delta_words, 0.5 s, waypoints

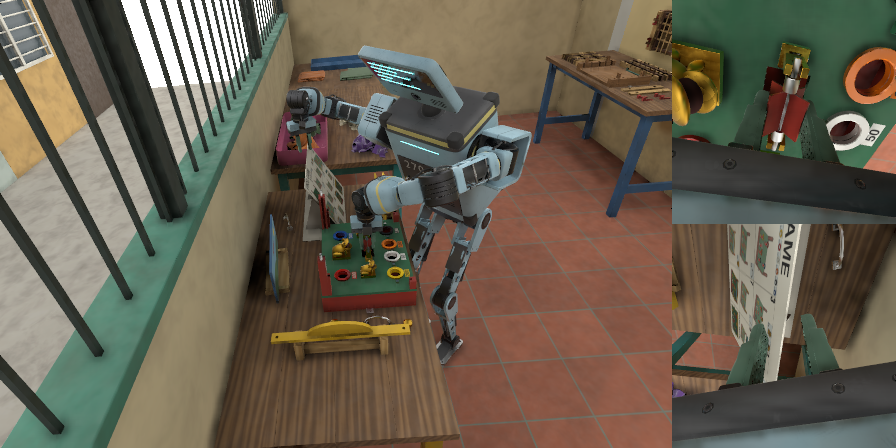R -192 727 1584, 1 100 0, -93 1 -38, 34. L 39 944 1176, 0 100 0, 100 0 2, 30. Base. Camera 1065, -5 58 81, 100 8 0

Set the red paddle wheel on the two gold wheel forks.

R right 0 tipaway 0 L down 6 ccw 1 close 29 B500500500
